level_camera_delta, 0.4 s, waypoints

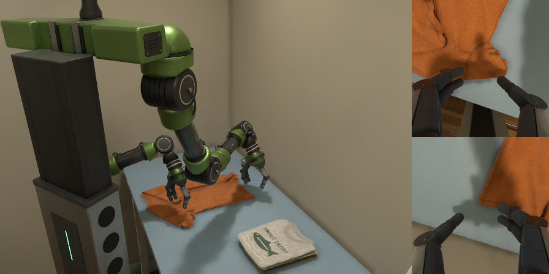R 187 813 1371, 0 100 0, -76 0 65, 60, tips 0 -39 145, 12 38 146, -12 38 146. L -135 806 1230, -1 100 1, 65 1 -76, 60, tips 0 39 145, 12 -38 146, -12 -38 146. Base. Camera 1693, -1 39 92, 100 3 0

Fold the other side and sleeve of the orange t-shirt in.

R499500502500500500501t500500500 L499500501500500500501t500500500i500500500m500500500 B487480500
